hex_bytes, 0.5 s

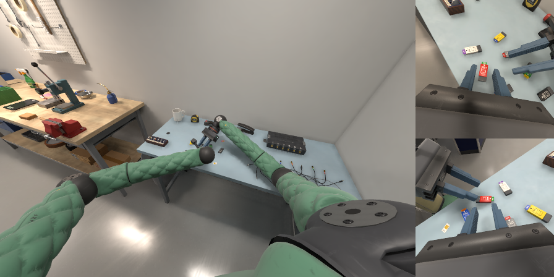R -40 621 683, -60 59 -54, -67 -1 74, 31. L -80 628 619, -35 65 67, 89 1 46, 36. Camera 681, 0 63 78, 100 0 0

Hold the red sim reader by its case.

7ED7F783E8357EA7E7B727EA80882D81682F7E1AB2
